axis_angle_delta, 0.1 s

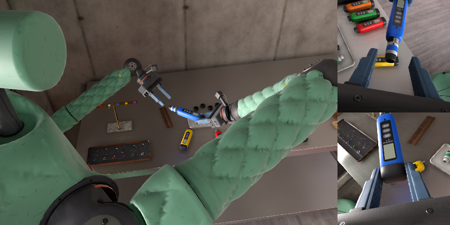R 750 163 213, -21 80 -56, 97 25 0, 34. L 700 344 250, 21 -77 -60, -97 -26 0, 48. Camera 29 -465 1085, 49 58 -66, 73 -68 -6

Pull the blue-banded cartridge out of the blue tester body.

right position: 0.0 0.0 0.0; rotation: 0.95 0.29 0.10 0.2; gripper: 0.0
left position: 0.2 -0.3 -0.3
